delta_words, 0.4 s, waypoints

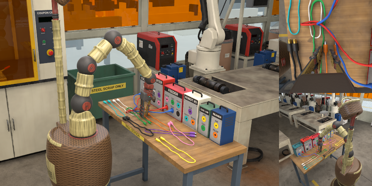R 41 930 2181, -13 98 13, 84 5 53, 26. Base. Camera 958, 0 34 94, 100 -1 0

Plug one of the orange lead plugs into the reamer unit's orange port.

R left 1 down 6 tipaway 1 close 26 B500500500
